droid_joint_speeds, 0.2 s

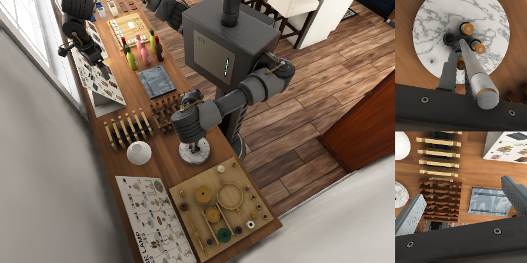R joints 139 40 -129 108 -76 33 149, 483 -345 418, 0 0 -100, 0 -100 0, 110. L joints 89 -11 -128 128 -72 -26 74, 320 79 88, 19 9 -98, 44 -90 0, 13. Torso joints 821. Base. Camera 678 430 1079, -36 -33 -87, -69 72 0

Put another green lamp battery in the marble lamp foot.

[0.00, 0.00, 0.00, 0.00, 0.00, 0.00, 0.00, 0.00, -0.07, 0.00, -0.05, -0.06, 0.01, -0.06, -0.04, 1.00, 0.000, 0.000, 0.000, 0.00]
